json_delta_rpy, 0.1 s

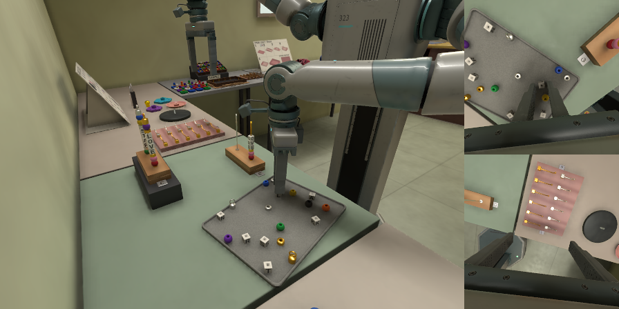R 459 -422 254, 0 0 -100, 0 -100 0, 128. L 578 85 40, 0 0 -100, -68 -73 0, 26. Base. Camera 970 408 400, -53 -70 -47, -78 62 -4

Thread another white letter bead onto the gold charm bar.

{"left": {"position": {"x": -0.1, "y": 0.0, "z": -4.9}}}
